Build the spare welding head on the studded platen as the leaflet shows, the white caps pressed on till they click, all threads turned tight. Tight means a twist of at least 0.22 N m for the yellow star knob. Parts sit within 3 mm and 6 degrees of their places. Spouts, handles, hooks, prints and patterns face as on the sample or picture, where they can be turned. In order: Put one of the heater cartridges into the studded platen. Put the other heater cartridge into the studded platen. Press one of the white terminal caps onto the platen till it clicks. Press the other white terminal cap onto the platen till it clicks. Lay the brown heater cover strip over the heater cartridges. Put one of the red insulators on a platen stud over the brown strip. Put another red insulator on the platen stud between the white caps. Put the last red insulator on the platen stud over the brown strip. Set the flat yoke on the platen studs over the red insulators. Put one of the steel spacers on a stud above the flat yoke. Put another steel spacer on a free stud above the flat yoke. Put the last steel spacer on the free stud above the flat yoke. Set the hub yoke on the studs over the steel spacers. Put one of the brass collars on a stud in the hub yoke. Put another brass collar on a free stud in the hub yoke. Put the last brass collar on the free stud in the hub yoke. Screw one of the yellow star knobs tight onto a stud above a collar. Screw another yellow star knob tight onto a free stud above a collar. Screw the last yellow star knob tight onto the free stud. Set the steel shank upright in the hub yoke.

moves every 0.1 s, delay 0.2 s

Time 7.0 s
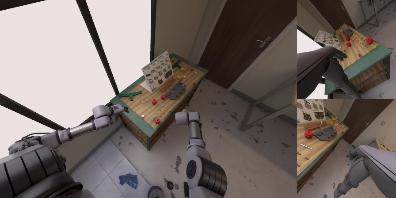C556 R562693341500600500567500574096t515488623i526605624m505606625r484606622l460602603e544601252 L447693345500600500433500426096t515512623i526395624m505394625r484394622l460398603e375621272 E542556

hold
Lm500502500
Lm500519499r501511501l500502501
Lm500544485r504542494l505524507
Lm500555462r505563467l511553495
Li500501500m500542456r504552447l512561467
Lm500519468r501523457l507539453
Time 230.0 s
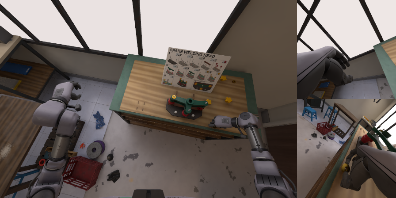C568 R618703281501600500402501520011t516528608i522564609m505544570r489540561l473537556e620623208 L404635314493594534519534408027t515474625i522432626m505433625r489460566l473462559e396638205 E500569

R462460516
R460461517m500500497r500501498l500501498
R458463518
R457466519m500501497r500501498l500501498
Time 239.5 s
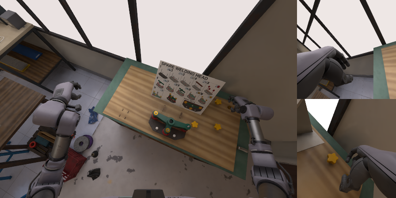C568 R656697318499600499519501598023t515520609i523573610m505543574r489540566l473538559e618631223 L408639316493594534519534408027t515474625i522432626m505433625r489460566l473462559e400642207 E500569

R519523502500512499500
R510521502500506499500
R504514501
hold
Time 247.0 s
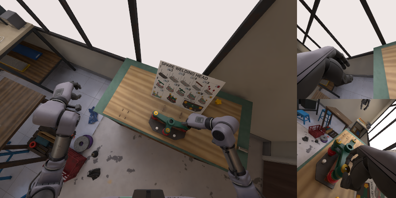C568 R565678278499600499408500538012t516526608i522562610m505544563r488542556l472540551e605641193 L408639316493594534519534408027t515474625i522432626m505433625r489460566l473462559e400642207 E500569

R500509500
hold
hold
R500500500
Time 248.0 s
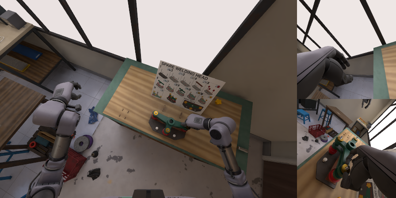C568 R565682278499600499408500539012t515527608i522563610m505544563r488543556l472540551e602643192 L408639316493594534519534408027t515474625i522432626m505433625r489460566l473462559e400642207 E500569

R500495500
R501489501t500496500i500503500
R506482504i500506500m500499503r500499503l500499502
R513480509t500498500m500500506r500499505l500499504
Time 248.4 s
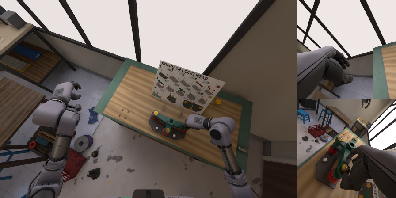C568 R565680278499600499408500538015t515524608i522564610m505544563r488542556l472540551e604642193 L408639316493594534519534408027t515474625i522432626m505433625r489460566l473462559e400642207 E500569

R525490516t500501500m500500506r500498506l501498505
R534504522m500500506r500499506l500499505
R537514524m500500505r500500505l500499504
R534516523m500500504l500500503
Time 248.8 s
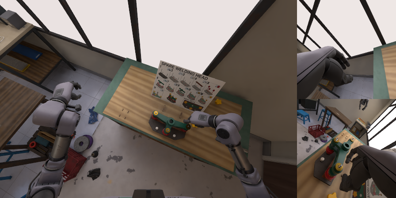C568 R573675282500600499408500538020t515522608i523570610m505544569r489540562l473538556e618633199 L408639316493594534519534408027t515474625i522432626m505433625r489460566l473462559e400642207 E500569

R526514517r500500502
R517510511
R508505505m500500501
hold
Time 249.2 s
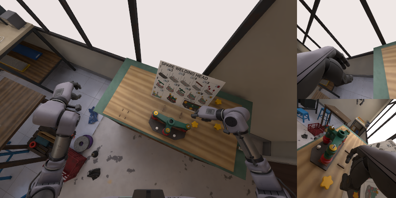C568 R585681291499600499408499539019t515523608i523570610m505544574r489540566l473538559e620631205 L408639316493594534519534408027t515474625i522432626m505433625r489460566l473462559e400642207 E500569

R500500500
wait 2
Rt500498504i500504505m500500504
Rt500489512i501515513m500505522
Rt500475516i502527515m500528544
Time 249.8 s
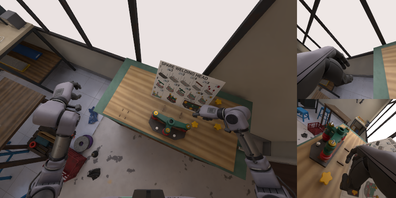C568 R586682292499600499408500539019t515523609i523570610m505544574r489540566l473538559e620631205 L408639316493594534519534408027t515474625i522432626m505433625r489460566l473462559e400642207 E500569

Rt500470510i502526509m500551544
Rt500476502i502519500m500552527
Ri501508498m500538508
Rm500518501
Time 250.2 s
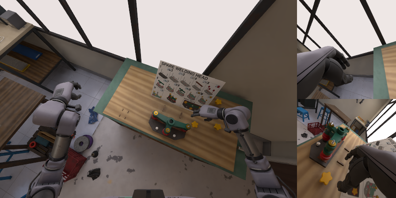C568 R586682292499600499408500539078t515496624i525600626m505579623r489540566l473538559e620631205 L408639316493594534519534408027t515474625i522432626m505433625r489460566l473462559e400642207 E500569

Rt500498500i500502500m500508500
hold
R501498500t500508501i499493501m500499499
R505490501500501500500t500513501i499489501m500494499
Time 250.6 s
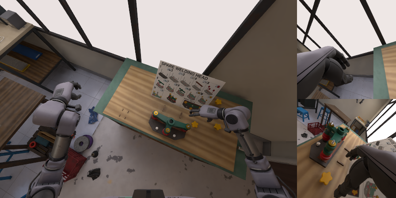C568 R586682292499600499408500539096t515488623i526606624m505606626r489540566l473538559e620631205 L408639316493594534519534408027t515474625i522432626m505433625r489460566l473462559e400642207 E500569

R513481504500503500500i499488501m500491500
R527477508500508500500t500509500i499490500m500490500
R539479512500513500500t500509500i499490500m500489500
R544486514500516500500i499489500m500489500
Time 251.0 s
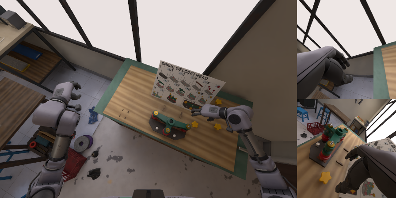C568 R590677293499600499409500541081t515500624i525594626m505599625r489540566l473538559e629621206 L408639316493594534519534408027t515474625i522432626m505433625r489460566l473462559e400642207 E500569

R546491515500518500500t500507500i500496500m500489500
R545496516500519500500t500506500i500496500m500495500
R546499518500520500500m500495500
R545502520501519500500m500499500
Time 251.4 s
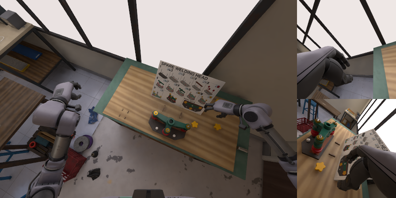C568 R607671299499600499421500561061t515509624i524584626m505586625r489540566l473538559e639603208 L408639316493594534519534408027t515474625i522432626m505433625r489460566l473462559e400641207 E500569

R544504521501519499500t500507500i500496500m500496500r500500498l500500499
R542508522500519499500t500501500i500499500m500498500r500501500l500500501
R539511524500519499500t500504500i500498500m500498500r500501500l500500499
R537515526500519499500t500497500i500501500r500500501l500500501
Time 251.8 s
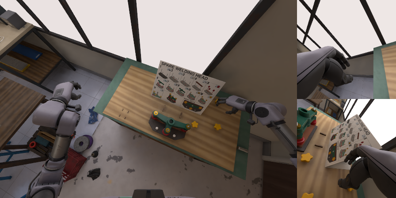C568 R625672307499600500440500580052t515515624i524580625m505582625r489540565l473538559e638606211 L408639316493594534519534408027t515474625i522432626m505433625r489460566l473462559e400642207 E500569

R533519528500519499500i500501500
R527526530500519499500
R518531530500518499500
R508538529500517499500
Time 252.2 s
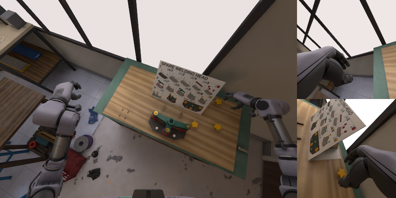C568 R640678318499600500464500593053t515513624i524581625m505581625r489540566l473538560e628621221 L408639316493594534519534408027t515474625i522432626m505433625r489460566l473462559e400642207 E500569

R500541525500513499500
R495538516500508498500
R495528508
R497515502500501499500
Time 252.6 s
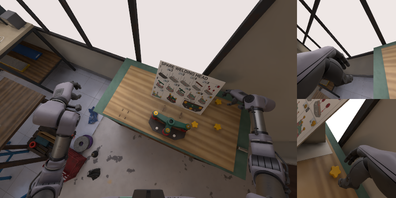C568 R643693328498600500484500599053t515513624i524581625m505581625r489540566l473538560e614632234 L408639316493594534519534408027t515474625i522432626m505433625r489460566l473462559e400642207 E500569

R499506501
hold
hold
R497504500
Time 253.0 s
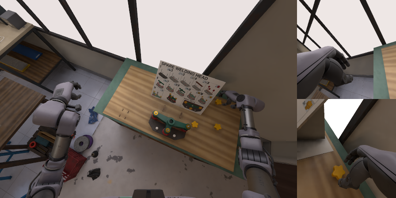C568 R643699329499600500486500599053t515513624i524581625m505581625r489540566l473538560e612633236 L408639316493594534519534408027t515474625i522432626m505433625r489460566l473462559e400642207 E500569

R494508499
R493513499
R495517499t500502500i500498500m500498500
R498515500t500505500i500495500m500495500
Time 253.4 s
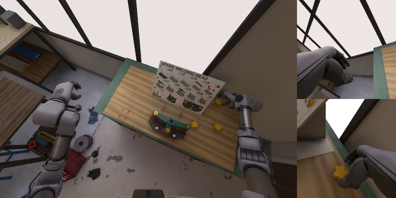C568 R641702329499600500486500599053t515513624i524581625m505581625r489540566l473538560e610634236 L408639316493594534519534408027t515474625i522432626m505433625r489460566l473462559e400642207 E500569

R499510500
R500504500t500505500i500495500m500495500
Rt500504500i500495500m500495500
R500500500i499495500m500495500
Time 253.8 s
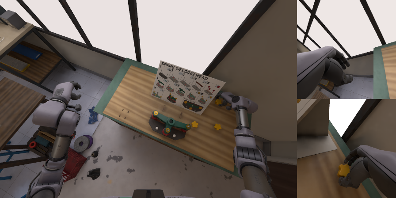C568 R640706329499600500486500599044t515517624i523576625m505576625r489540566l473538560e609635238 L408639316493594534519534408027t515474625i522432626m505433625r489460566l473462559e400642207 E500569

Rt500503500i499495500m500495500
Rt500500501i499494500m500498500
Ri500499500
Rt500507499i500498499m500498499r500500499l500500499
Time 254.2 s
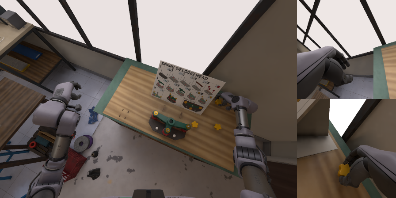C568 R640706329500600500486500599038t515518624i523571626m505572625r489540566l473538560e608635238 L408639316493594534519534408027t515474625i522432626m505433625r489460566l473462559e400642207 E500569

Rt501514497i500496498m500495498r500500497l500500497
Ri500495499
Rt501512498i499493499m500493499r500500497
R500499500r500500497l500500498
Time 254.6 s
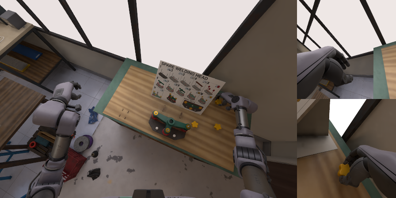C568 R640706329500600500486500599035t515521624i523570625m505572625r489540564l473538557e608635238 L408639316493594534519534408027t515474625i522432626m505433625r489460566l473462559e400642207 E500569

R500493500l500500498
R499485498m500493498r500500497l500500498
R494475491500497499500r500501497l500500498
R487469482500492500500
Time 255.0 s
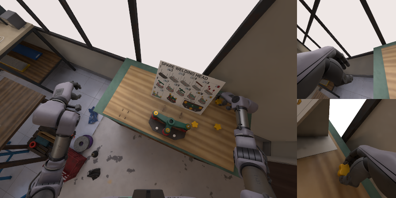C568 R640704329500600500486500599035t515520624i522569625m505571626r489540560l473538555e610635236 L408639316493594534519534408027t515474625i522432626m505433625r489460566l473462559e400642207 E500569

R481466473500487500500t501513498r500501497l500501498
R477466470500483501500t501515497i499493499m500493498r500501498l500501498
R473467468500481501500t501517496i499492498m500492497
R471467469500481501500t501518496m500491497r500501499l500501498
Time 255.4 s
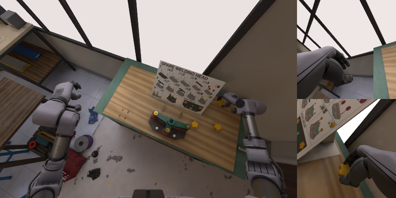C568 R633690319501600500470500596034t515521624i522569625m505571625r488542557l473538553e620630220 L408639316493594534519534408027t515474625i522432626m505433625r489460566l473462559e400641207 E500569

R470466470500481501500r500501499
R469465473500480502500l500501499
R468463479500480502500
R468461486499480501500
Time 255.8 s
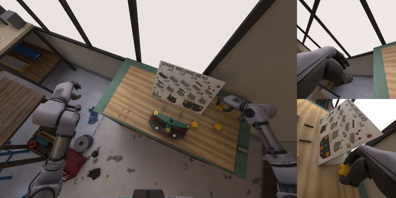C568 R621677307501600501446500584034t515521624i522569625m505571625r488543556l472539551e634613208 L408639316493594534519534408027t515474625i522432626m505433625r489460566l473462559e400641207 E500569

R470462501499482501500
R475466515500484501500
R484482521500490502500
R493496520500494501500t501512498i500495499m500494498l500501500
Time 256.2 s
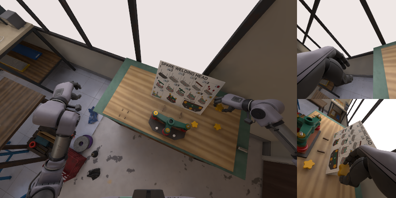C568 R609662306500600500427500568034t515521624i522569625m505571625r488543556l472540551e639603212 L408639316493594534519534408027t515474625i522432626m505433625r489460566l473462559e400642207 E500569

R498503512
hold
hold
hold
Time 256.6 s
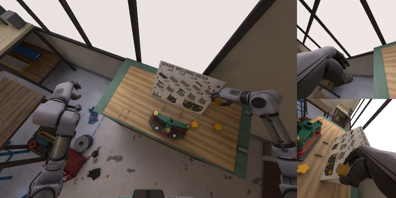C568 R607661312499600500423499564034t515521624i522569625m505571625r488543556l472541551e632615217 L408639316493594534519534408027t515474625i522432626m505433625r489460566l473462559e400642207 E500569

B500501500
B498506500
B494514500
B489525500
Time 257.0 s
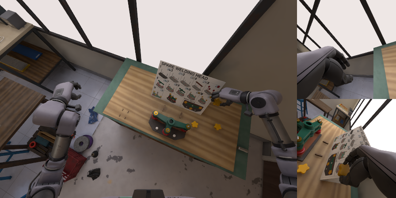C568 R607661312499600500423499564034t515521624i522569625m505571625r488543556l472541551e632615217 L408639316493594534519534408027t515474625i522432626m505433625r489460566l473462559e400642207 E500569

B485535500
B481544499
B478551499
B476557499
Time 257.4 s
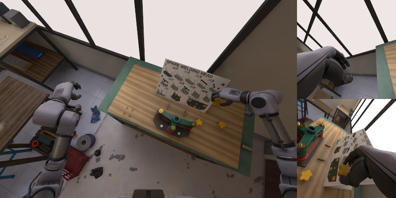C569 R599656305499600500424499565034t515521624i522569625m505571625r488543556l472541551e623611210 L400634310493594534519534408027t515474625i522432626m505433625r489460566l473462559e391637202 E500569

B474561500
B472565500
B471567500
B473564499
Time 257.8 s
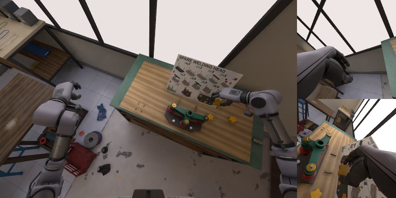C568 R600660305499600500424499565034t515521624i522569625m505571625r488543556l472541551e624614210 L400637310493594534519534408027t515474625i522432626m505433625r489460566l473462559e392640202 E500569

B474562499
B476557500
B478551500
B481543500
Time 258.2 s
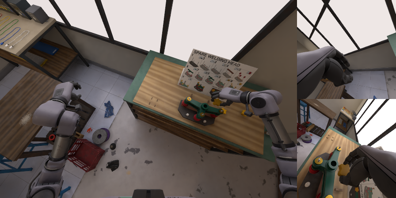C569 R603662302499600500424499565034t515521624i522569625m505571625r488543556l472541551e628615208 L404639307493594534519534408027t515474625i522432626m505433625r489460566l473462559e396642199 E500569

B485534499
B489525500
B494515500
hold
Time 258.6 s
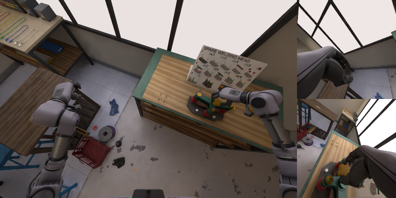C569 R602660304499600500425499566034t515521624i522569625m505571625r488543556l472541551e626614209 L403637311493594534518534408027t515474625i522432626m505433625r489460566l473462559e393640203 E500569

hold
hold
hold
hold
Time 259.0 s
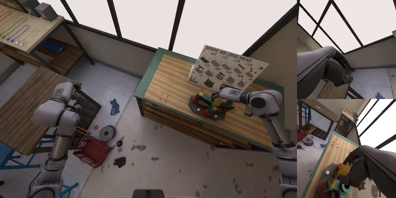C569 R601658312499600500424499565034t515521624i522569625m505571625r488543556l472541551e625612217 L402635317493594534519534408027t515474625i522432626m505433625r489460566l473462559e393638209 E500569

R500500500
hold
hold
R496499506500499500500
R492498513500497500500
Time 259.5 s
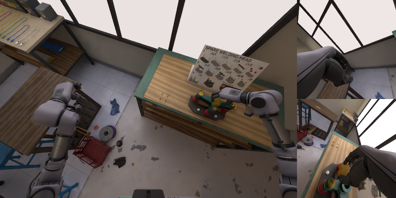C569 R601658311499600500424499565034t515521624i522569625m505571625r488543556l472541551e625612217 L402635317493594534519534408027t515474625i522432626m505433625r489460566l473462559e393638209 E500569

R486497524500492500500
R481497531500487500500
R477499536500484500500t502513497m500493498
R477503536500484500500t502515497i500493499m500492498
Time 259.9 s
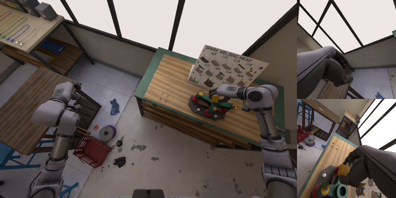C569 R596657320499600500418499557034t515521624i522569625m505571625r488543556l472541551e614624229 L402635317493594534519534408027t515474625i522432626m505433625r489460566l473462559e393638209 E500569

R481508530500487500500t502517496m500491497
R486512520500490499500t501517496i499492498
R494513509
R498511503
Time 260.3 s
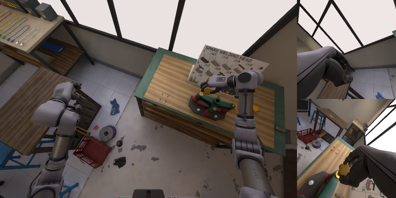C569 R588660332499600500408499540034t516521624i522570626m505571625r488543556l472541551e597630248 L402635317493594534519534408027t515474625i522432626m505433625r489460566l473462559e393638209 E500569

Rt500512498i500495499m500493498
hold
hold
Rm500494498
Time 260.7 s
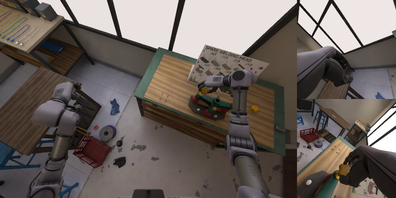C569 R588663333499600500408499539034t515521624i522570625m505571625r488543556l472541551e595630250 L402635317493594534519534408027t515474625i522432626m505433625r489460566l473462559e393638209 E500569

R500500500
hold
hold
R501500501
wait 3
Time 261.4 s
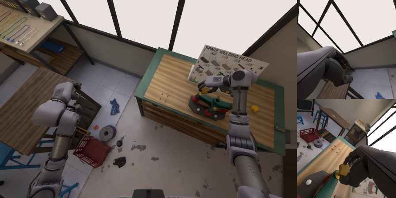C569 R588663333499600500408499539034t515521624i522570625m505571625r488543556l472541551e595630250 L402635317493594534519534408027t515474625i522432626m505433625r489460566l473462559e393638209 E500569

R500501499
R499502499
R499504499
R500506500
R500505500
